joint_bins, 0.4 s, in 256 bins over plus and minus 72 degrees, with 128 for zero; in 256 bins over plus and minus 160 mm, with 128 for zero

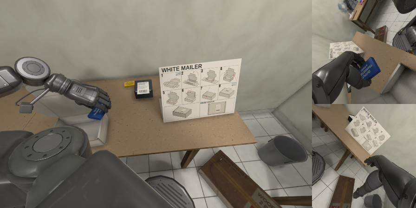R joints 62 101 -54 124 121 -55 -38, 335 -331 982, 4 6 -100, 57 82 8, 96, tips 15 -12 123, 21 106 124, 4 107 125, -12 107 122, -28 104 102. L joints 75 137 -77 130 137 -60 -90, 186 431 972, 23 10 -97, -40 92 0, 50, tips 15 -13 124, 21 -78 125, 4 -78 125, -13 -74 121, -28 -74 109. Torso joints 254. Base. Head 35 46. Camera 91 48 1339, 51 40 -76, 58 -81 -4

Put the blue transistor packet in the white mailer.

128 127 128 128 128 128 128 255 128 128 128 128 128 128 128 128 128 128 128 128 128 128 128 128 128 128 128 128 128 128 93 129 128 128 128 128 128 128 128 128 128 128 128 128 128 128 128 91 145 151 128 128
